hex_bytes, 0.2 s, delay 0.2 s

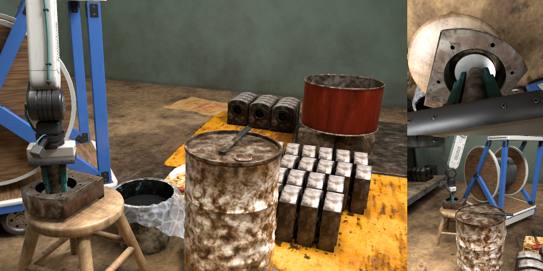R -377 471 954, 0 100 0, -98 0 -21, 30. Camera 807, 0 32 95, 100 -2 0

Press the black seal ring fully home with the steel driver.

7F98057FB800800800D25
